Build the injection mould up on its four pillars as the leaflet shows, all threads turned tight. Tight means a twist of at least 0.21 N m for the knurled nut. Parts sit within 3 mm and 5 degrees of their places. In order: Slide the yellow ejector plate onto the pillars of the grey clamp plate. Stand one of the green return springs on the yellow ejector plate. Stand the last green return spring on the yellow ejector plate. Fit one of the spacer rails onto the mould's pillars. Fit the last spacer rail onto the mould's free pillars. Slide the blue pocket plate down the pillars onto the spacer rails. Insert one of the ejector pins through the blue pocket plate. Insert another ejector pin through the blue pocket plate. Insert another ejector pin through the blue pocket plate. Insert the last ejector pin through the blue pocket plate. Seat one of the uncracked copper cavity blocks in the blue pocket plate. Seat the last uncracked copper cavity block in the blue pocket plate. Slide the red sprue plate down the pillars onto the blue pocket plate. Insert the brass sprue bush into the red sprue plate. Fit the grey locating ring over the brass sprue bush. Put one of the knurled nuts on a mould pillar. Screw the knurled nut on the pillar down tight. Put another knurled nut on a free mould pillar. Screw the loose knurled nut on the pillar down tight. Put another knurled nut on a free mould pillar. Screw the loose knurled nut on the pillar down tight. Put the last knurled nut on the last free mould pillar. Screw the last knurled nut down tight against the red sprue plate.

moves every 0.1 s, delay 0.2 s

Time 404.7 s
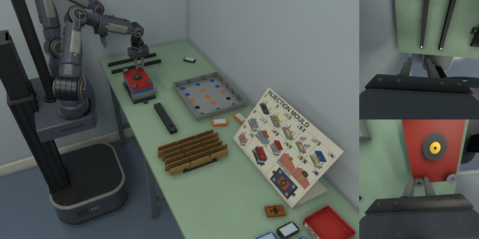C542 R441739622500600500408500461025e379649586 L382729669500600500542500409037e326623642

hold
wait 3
R499500499
R499499500500487500500
R499498500500465500500
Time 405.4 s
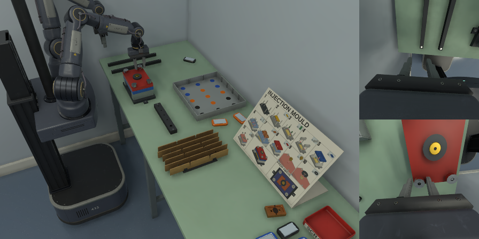C542 R442739621500600500408500461037e379649586 L383729669500600500542500409037e326623642

R499498499500449500500e512489490
R499498499501441500500
R499499499501440500500
R500499499500440499500
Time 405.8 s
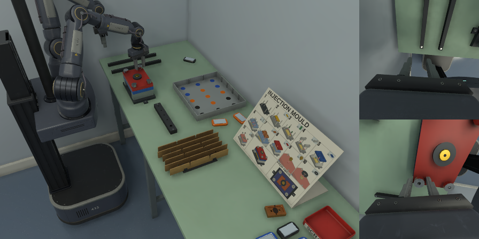C542 R442739622500600500431500427037e382646584 L382729669500600500542500409037e326623642

R500499498500442499500e515492489
R499499499500442500500
R500500499500442500500
R500499499500441500500
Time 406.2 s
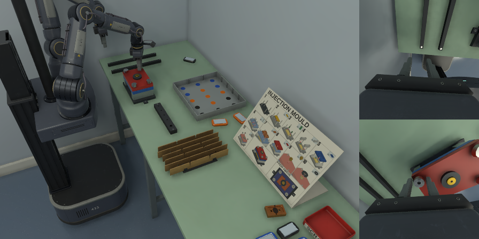C542 R441739622500600500510500401037e388641578 L382729669500600500542500409037e326623642

R499499499500442500500e517495488
R499499499500442500500
R499499499500442499500
R500499498501442500500
